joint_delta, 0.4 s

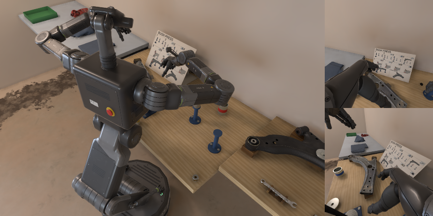R joints 73 37 -76 105 -96 48 -140, 434 24 1018, -33 47 -82, 82 58 0, 86, tips 15 -4 125, 24 97 125, 6 97 125, -10 40 66, -21 39 60. L joints 77 85 -54 122 83 -64 72, 438 305 1172, 19 -54 -82, -94 -35 0, 96, tips 15 12 123, 21 -106 124, 4 -106 125, -13 -107 122, -28 -104 102. Torso joints 337. Base. Camera -571 -659 1833, 60 42 -68, 56 -83 -1

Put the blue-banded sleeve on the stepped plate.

R500500500500500500500499t500500500i500500500m500500500r500500500l500500500 L500500500500501500499500 B491551493
